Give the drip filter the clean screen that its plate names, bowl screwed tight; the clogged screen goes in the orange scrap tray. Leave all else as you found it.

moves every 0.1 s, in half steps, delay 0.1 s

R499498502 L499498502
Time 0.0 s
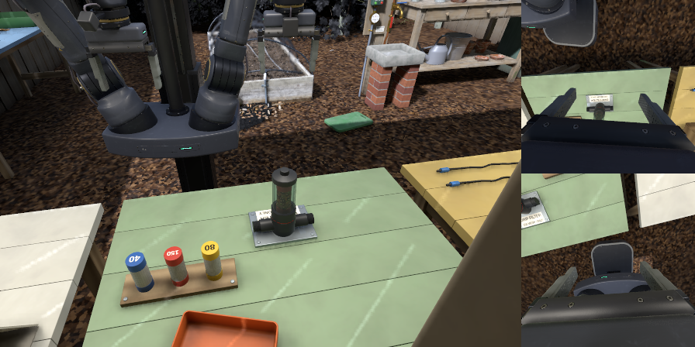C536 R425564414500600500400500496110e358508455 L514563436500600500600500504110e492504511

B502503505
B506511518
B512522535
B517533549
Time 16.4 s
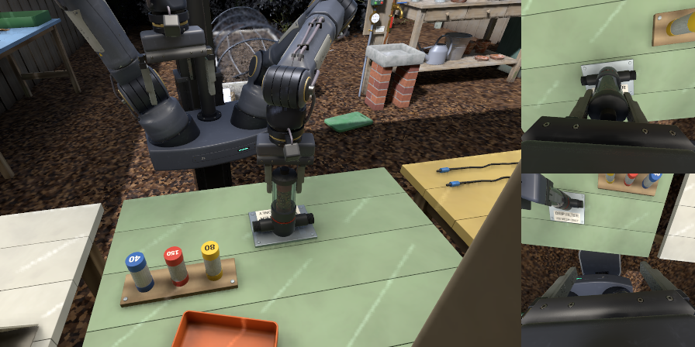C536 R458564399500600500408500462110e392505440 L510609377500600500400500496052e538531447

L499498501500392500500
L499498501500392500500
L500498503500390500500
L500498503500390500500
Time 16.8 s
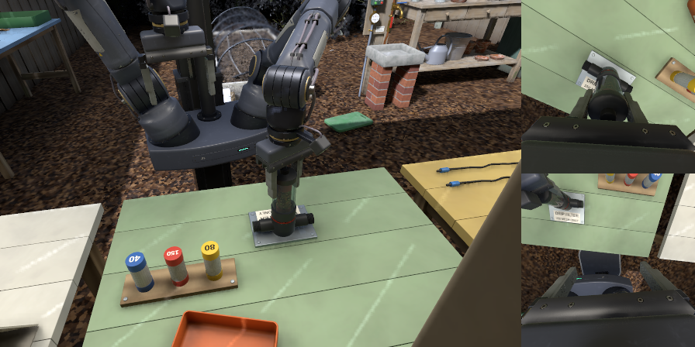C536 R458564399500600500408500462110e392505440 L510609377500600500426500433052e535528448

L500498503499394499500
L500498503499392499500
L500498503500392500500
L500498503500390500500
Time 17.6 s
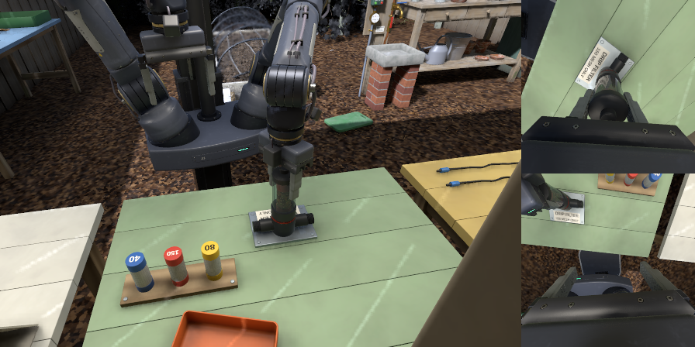C536 R458564399500600500408500462110e392505440 L510609376499600500579500439052e523522449

L500498506501392499500
L498498507500392500500
L498498507500390500500
L498498507500390500500
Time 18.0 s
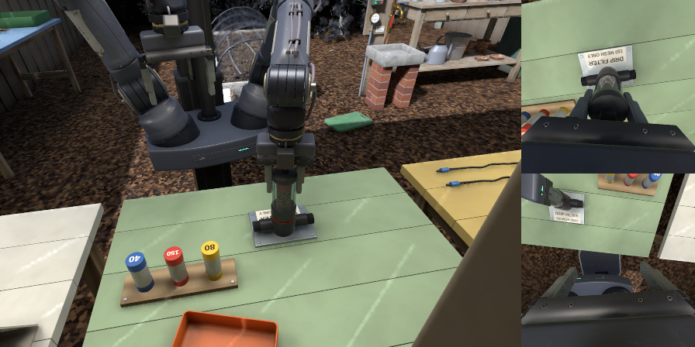C536 R458564399500600500408500462110e392505440 L510609376500600500598500517052e516520449

L498498507500394500500
L497498506500392500500
L497498506500390500500
L497498506500394500500
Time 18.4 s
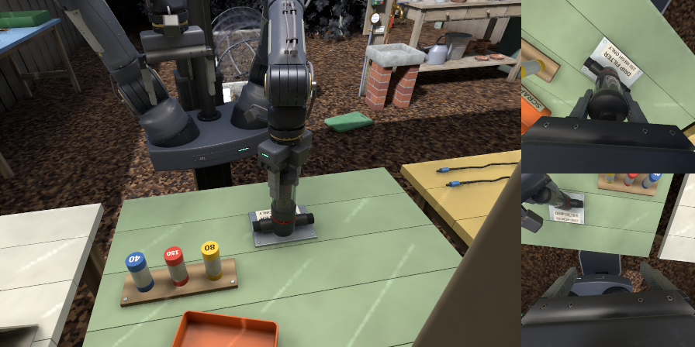C536 R458564399500600500408500462110e392505440 L511609376500600500555500584052e510519449

L497498506500392500500
L497498506500392500500
L497498506500390500500
L496498504500394500500
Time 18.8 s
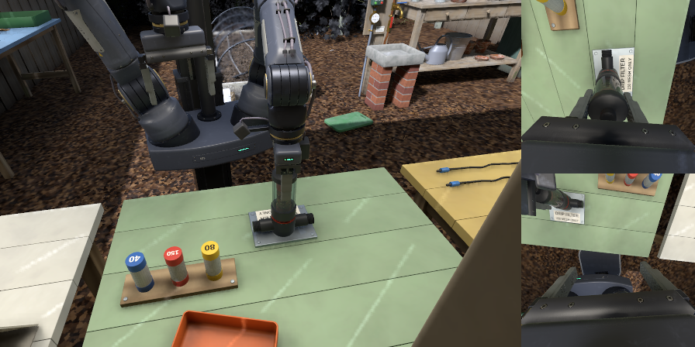C536 R458564399500600500408500462110e392505440 L511608376500600500485500599052e504519449

L496498504500392500500
L496498504500394500500
L497498503500392500500
L497498503501394501500
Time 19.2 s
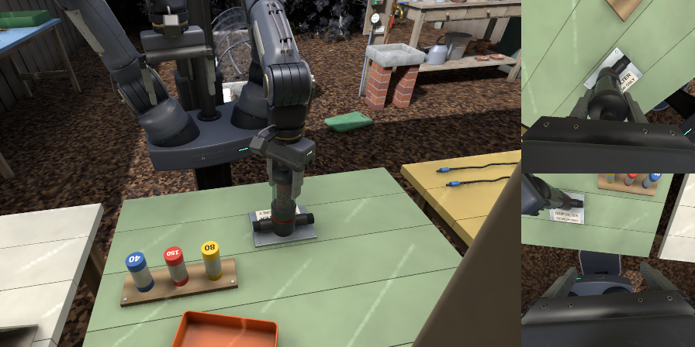C536 R458564399500600500408500462110e392505440 L511608377500600500418500558052e497520448

L497498503501412501500
L497498503501434501500e471512492
L497498503501464501500
hold
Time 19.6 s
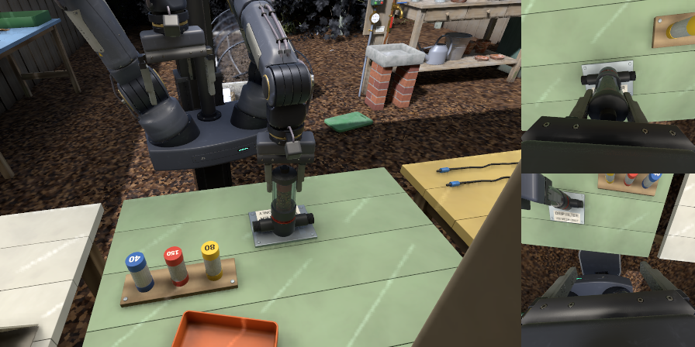C536 R458564399500600500408500462110e392505440 L511608377500600500400500494052e490522447

hold
L500498503500500500500
hold
hold
hold
L500498503500500500500
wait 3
L500498503500500500511
hold
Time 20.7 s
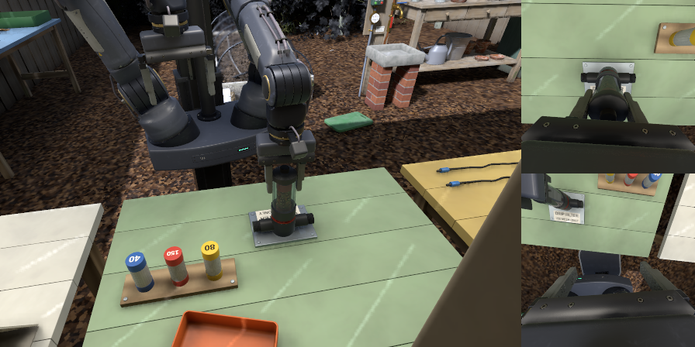C536 R458564399500600500408500462110e392505440 L510608377500600500401500489052e489522447

hold
hold
L501500501500502500500
L501500501500532500500
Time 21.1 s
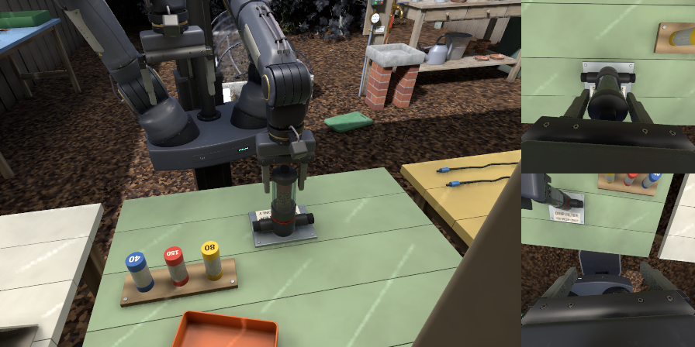C536 R458564399500600500408500462110e392505440 L510608377500600500401500489063e489522447

L499498501500576500500
L500498503500600500500
L500498503500604500500
L500498503500604500500
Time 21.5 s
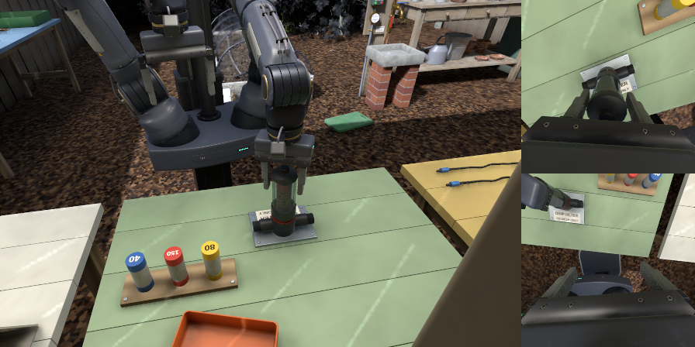C536 R458564399500600500408500462110e392505440 L510608377500600500407500536063e493520448

L500498503500604500500
L500500503500606500500
L501498501501604501500
L501498501501604501500
